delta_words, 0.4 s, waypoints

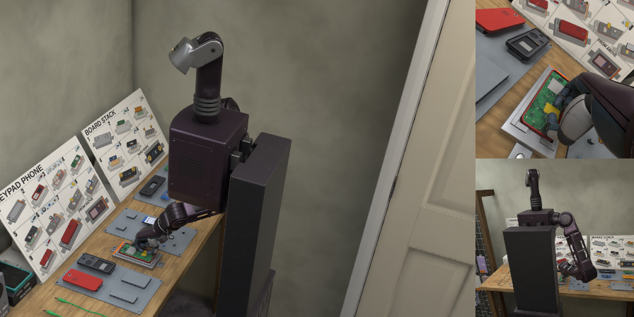R -191 1211 1317, -3 100 -9, -94 0 35, 4, tips 14 26 90, 15 50 91, 5 36 62, -9 34 55, -18 33 50. Base. Camera 2077, 5 53 85, 100 -9 0

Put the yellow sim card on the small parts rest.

R right 0 close 3t500501500i500498499m500500496r500500497l500500496 B500500500
